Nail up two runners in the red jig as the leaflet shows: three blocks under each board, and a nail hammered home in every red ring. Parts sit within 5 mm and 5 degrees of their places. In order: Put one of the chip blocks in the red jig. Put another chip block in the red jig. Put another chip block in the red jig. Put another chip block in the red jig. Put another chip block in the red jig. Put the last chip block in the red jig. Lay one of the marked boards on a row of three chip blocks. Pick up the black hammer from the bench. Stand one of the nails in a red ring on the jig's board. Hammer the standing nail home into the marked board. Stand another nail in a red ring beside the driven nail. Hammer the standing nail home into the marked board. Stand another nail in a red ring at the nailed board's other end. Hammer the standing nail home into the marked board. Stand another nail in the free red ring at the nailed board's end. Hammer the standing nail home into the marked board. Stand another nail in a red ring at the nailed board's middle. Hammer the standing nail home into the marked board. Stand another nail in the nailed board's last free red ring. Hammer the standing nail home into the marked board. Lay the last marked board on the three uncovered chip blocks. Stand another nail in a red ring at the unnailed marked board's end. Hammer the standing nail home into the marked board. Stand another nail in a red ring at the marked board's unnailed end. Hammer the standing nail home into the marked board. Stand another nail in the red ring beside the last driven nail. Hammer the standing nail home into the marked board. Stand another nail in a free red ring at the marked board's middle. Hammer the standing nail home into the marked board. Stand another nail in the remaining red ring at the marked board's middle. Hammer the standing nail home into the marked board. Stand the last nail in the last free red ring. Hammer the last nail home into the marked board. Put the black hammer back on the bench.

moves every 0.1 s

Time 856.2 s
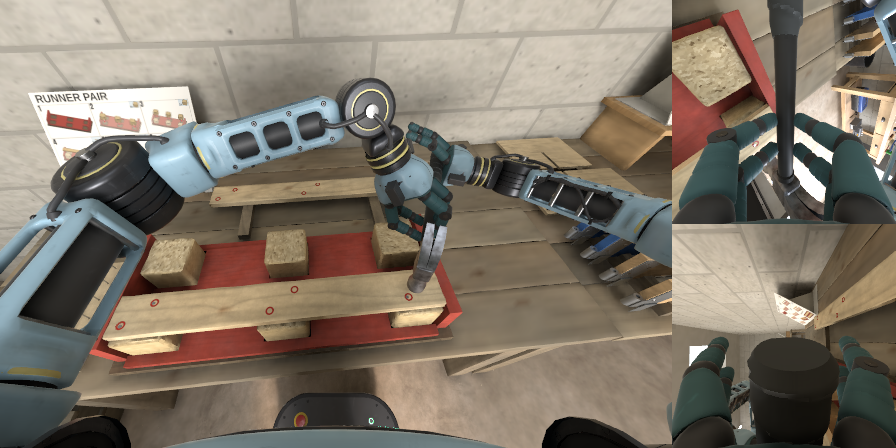C551 R539582367405501531501600498112t519434632i519566631m481566631r481434631e612555280 L538580317555581479577441475013t519516630i519487630m481487631r481517629e437548303 E500550

Li500534478
R499499498
Rt500502501i500499500m500499500r500501501
Rt500521507i500490504m500489505r500505503
Rt500549508i500471509m500470509r500524508
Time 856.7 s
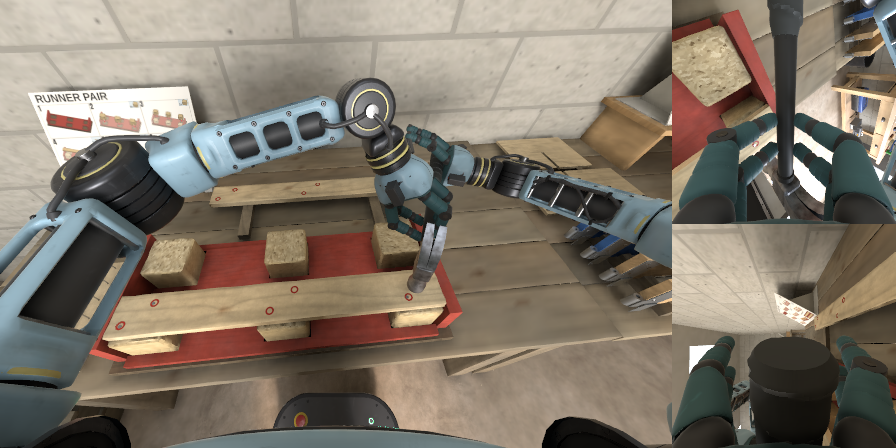C551 R539582367405501531501600498098t519446636i519561633m481561634r481437633e612555280 L538580317555581479577441475013t519516630i519487630m481487631r481517629e437548303 E500550

Rt500572499i500455508m500450508r500542509
Rt500581477i500460505m500456504r500553504
Rt500555478i500467500r500536501
Rt500526485i500483499
